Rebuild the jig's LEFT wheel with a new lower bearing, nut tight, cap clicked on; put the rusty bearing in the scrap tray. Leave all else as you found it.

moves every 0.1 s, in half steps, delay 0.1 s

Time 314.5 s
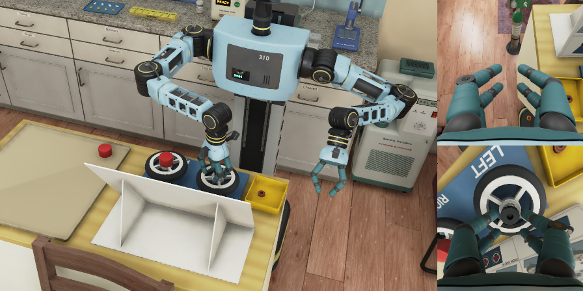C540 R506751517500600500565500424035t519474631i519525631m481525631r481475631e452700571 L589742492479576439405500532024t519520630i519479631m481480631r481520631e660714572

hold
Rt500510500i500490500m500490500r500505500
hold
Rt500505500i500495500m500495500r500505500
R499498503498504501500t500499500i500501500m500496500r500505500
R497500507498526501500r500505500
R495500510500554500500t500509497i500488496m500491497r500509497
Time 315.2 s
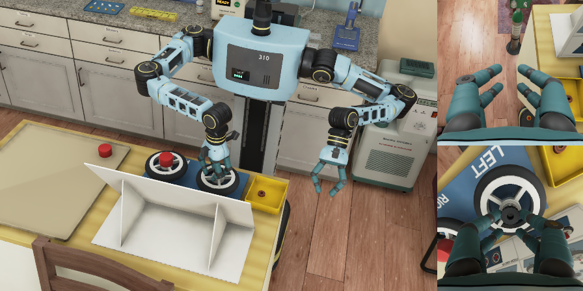C540 R506751517500600500564500424026t519480632i519521632m481517631r481480631e452699571 L589742492479576439405500532024t519520630i519479631m481480631r481520631e660714572

R493500516500590500500t500522491i500469486m500473486r500526487
R493500519500618500500t500532483i500456471m500461472r500538473
R495498522500636500500t500532482i500454468m500467474r500533475
R499498524500646500500t500529484i500456471m500473480r500527481
R503498524500648500500t500528486i500458473m500475482r500525483e491518508
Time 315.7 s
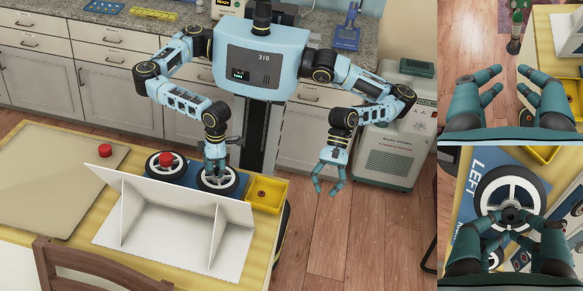C540 R505751520500600500511500401021t518483630i519519631m481504626r481494626e450700572 L589742492479576439405500532024t519520630i519479631m481480631r481520631e660714572

R508498524500650500500t500527487i500459475m500476484r500524484e494518506
R512498523500650500500t500526487m500477484e499516503
R514498519500650500500
R519498514500650500500t501526488i500460476m500477485r500523485
R521498511498650501500t501525488m500478485
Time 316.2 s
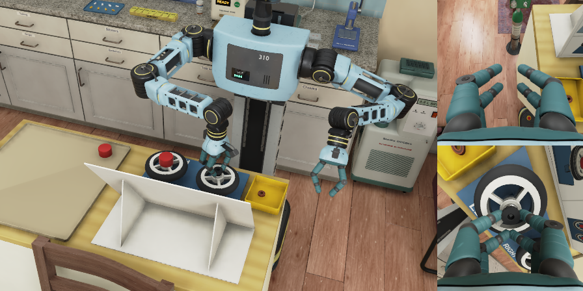C540 R507751523500600500421500438021t518483630i519520631m481504626r481494626e449703573 L589742492479576439405500532024t519520630i519479631m481480631r481520631e660714572

R523498507498650501500
R523498502497652499500
R519498497499652498500
R519498493499650498500i500461477r500522486
R517498489499650498500
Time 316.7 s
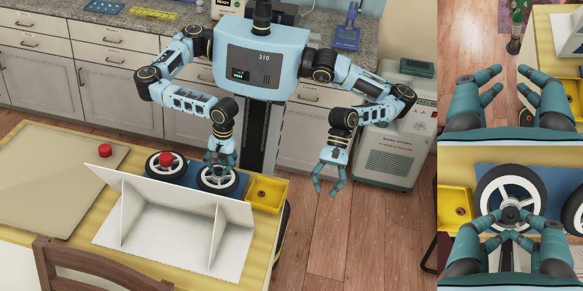C540 R511752524499600500407499536021t519483630i519520631m481504626r481494626e452704571 L589742492479576439405500532024t519520630i519479631m481480631r481520631e660713572

R515498486500650500500
R508498483498650501500
R504498481498650501500
R500498481498650501500
R497498481498650501500
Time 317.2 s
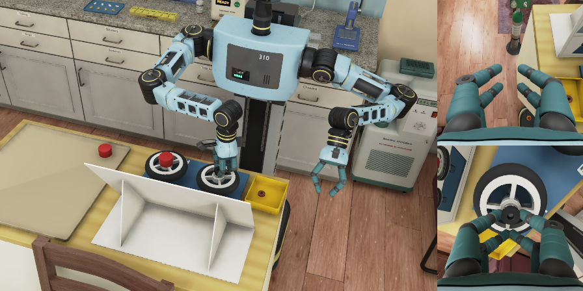C540 R514752521500600500482500598021t519483630i519520631m481504626r481494626e456706569 L589742492479576439405500532024t519520630i519479631m481480631r481520631e660713572

R491498482500650500500
R488498484498650501500
R483498487498650501500t499524489m500479486
R482498490498650501500
R478498495497650499500
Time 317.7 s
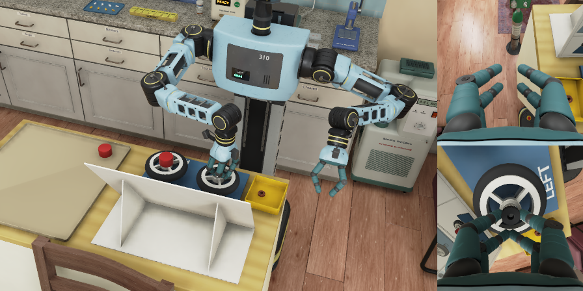C540 R513752517499600500575500566021t519483630i519520631m481504626r481494626e458707569 L589742492479576439405500532024t519520630i519479631m481480631r481520631e660713572

R477498498499648498500
R479498501500630500500
R483498503500606500500e497520507
R488498503500568500500e499514503
R493498504500536500500
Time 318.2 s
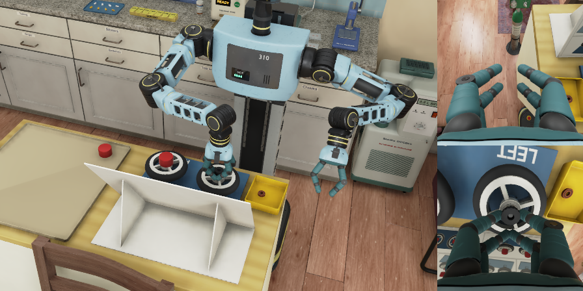C540 R509752516500600500598500478021t518482630i519520631m481504626r481494626e456710570 L589742492479576439405500532024t519520630i519479631m481480631r481520631e660714572

hold
hold
hold
hold
Rt500513496i500478491m500489494r500512494
R499498503500496500500t500501500i500501500m500501500r500501500
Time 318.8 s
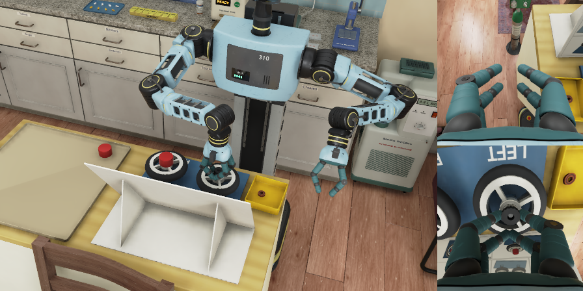C540 R508752516500600500593500463021t518482630i519520631m481504626r481494626e456711570 L589742492479576439405500532024t519520630i519479631m481480631r481520631e660714572

R503498501500476500500t500498500i500502500m500502500r500498500
R507498500500448500500t500496500i500504500m500504500r500496500
R513500501500412500500t500493500i500505500m500511502r500490502
R518500503500382500500t500493500i500505500m500514503r500488503
R520500506500362500500i500502500m500514504r500488503
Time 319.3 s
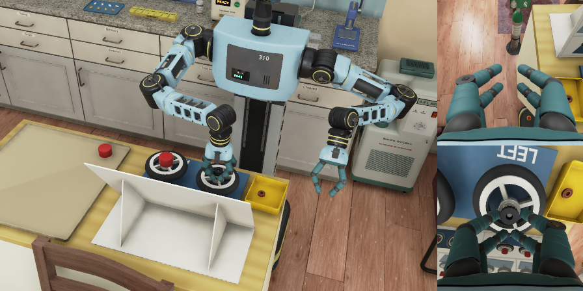C540 R510752516500600500600500493032t518476631i519525631m481511628r481487628e457710570 L589742492479576439405500532024t519520630i519479631m481480631r481520631e660714572

R520498509500354500500t501500500m500510502r500491502
R519498514500352500500m500507502r500494502
R516498518500350500500r500496501
R511500521500350500500
R508498524502350499500
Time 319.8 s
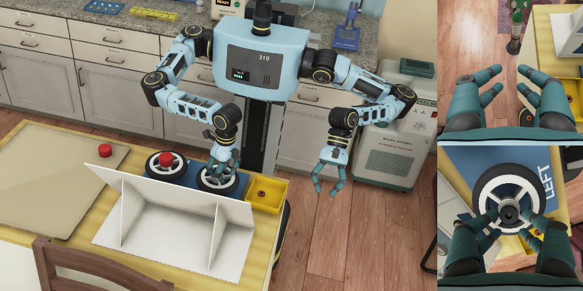C540 R513752517499600500560500580035t519475631i519526631m481524631r481476631e458708569 L589742492479576439405500532024t519520630i519479631m481480631r481520631e660714572

R503500524502350499500m500501500
R499500524500350500500
R494498525500350500500
R490498525500350500500
R485498521500350500500
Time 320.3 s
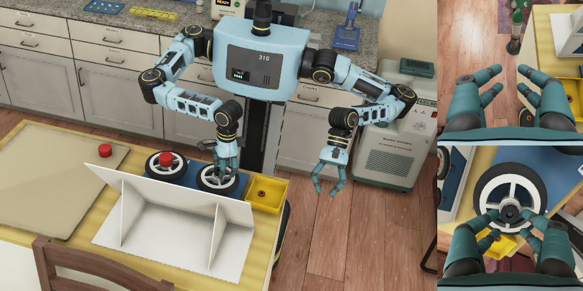C540 R514752522499600500463500593035t519475631i519526631m481525631r481475631e455706569 L589742492479576439405500532024t519520630i519479631m481480631r481520631e660714572

R484498520502350499500
R481500514502350499500
R478500509500350500500
R475500506500350500500
R475498502500350500500
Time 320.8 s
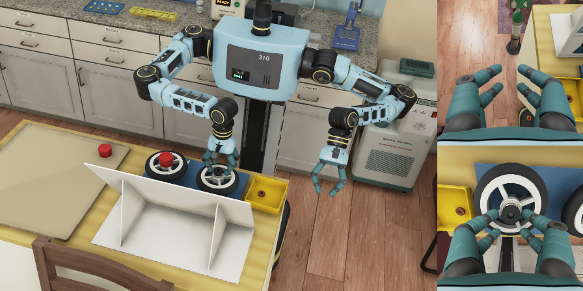C540 R511752524500600500401500516035t519475631i519526631m481525631r481475631e451704571 L589742492479576439405500532024t519520630i519479631m481480631r481520631e660714572

R477498498500350500500
R479498492500352500500
R481498488500352500500
R483498485500350500500
R488498484500350500500
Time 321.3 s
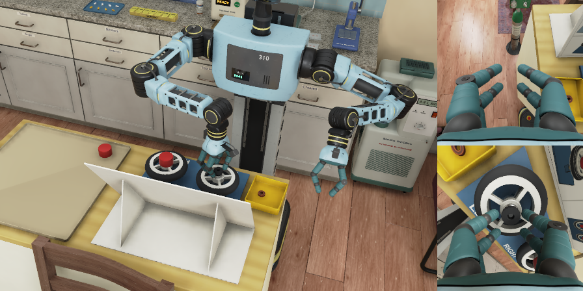C540 R506752523500600500435500424035t519475631i519526631m481525631r481475631e448702573 L589742492479576439405500532024t519520630i519479631m481480631r481520631e660714572

R493500481500350500500
R497500481500350500500
R502500480500352500500
R504498483500370500500
R504498488500394500500
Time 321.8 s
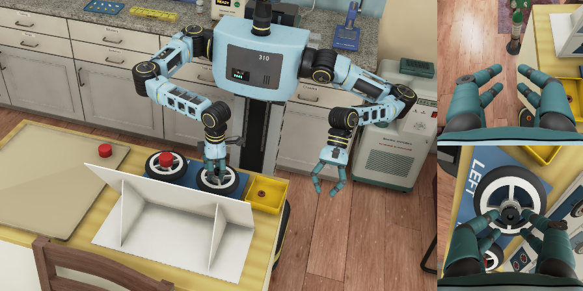C540 R506752519500600500531500405035t519475631i519526631m481525631r481475631e450700572 L589742492479576439405500532024t519520630i519479631m481480631r481520631e660714572

R503498493500432500500
R501498497500464500500
hold
R499500503
hold
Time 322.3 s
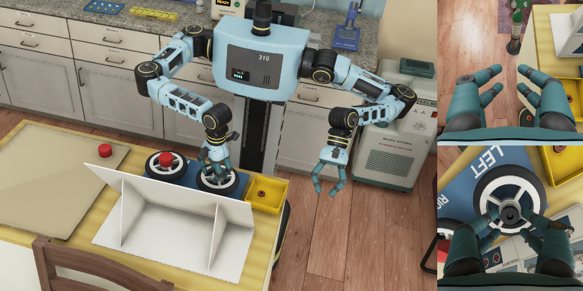C540 R506752517500600501564500423035t519475631i519526631m481525631r481475631e452700571 L589742492479576439405500532024t519520630i519479631m481480631r481520631e660714572

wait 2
Rt500505500i500494500m500495500r500505500
Rt500510500
Rt500504500i500494500m500495500
R499498503498504501500t500499500i500494500m500495500r500505500
R496498505498524501500i500499499m500495500r500505500
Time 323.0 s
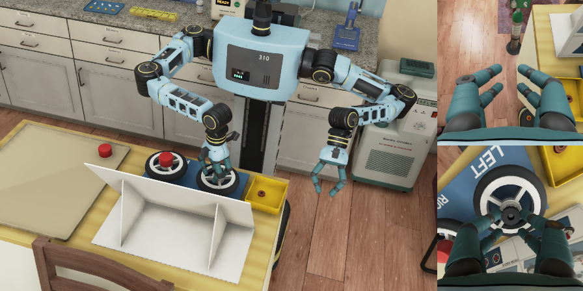C540 R506752517500600501564500423025t519481631i519522632m481521631r481479631e452700571 L589742492479576439405500532024t519520630i519479631m481480631r481520631e660714572

R495498510500552500500t500507498i500491497m500492498r500508498
R493498516500588500500t500521492i500473488m500475488r500525488
R492500521500618500500t500531484i500458474m500462474r500538474
R495498522500638500500t500532481i500454467m500464471r500536472
R499498524500646500500t500531483i500455468m500471477r500529478
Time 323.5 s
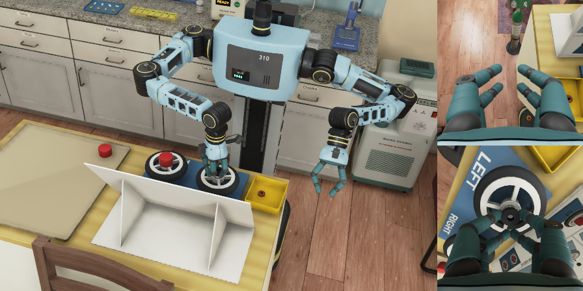C540 R506752519500600500530500405021t519482630i519519631m481505626r481495626e450700571 L589742492479576439405500532024t519520630i519479631m481480631r481520631e660714572

R502498525500650500500t499529485i500455469m500472479r500528479
R506498525500650500500
R512498523500650500500t500528486i500456470r500527480
R516498518499650498500m500473480e504516500
R520498516499650498500t500527486i500457471m500473481r500526481
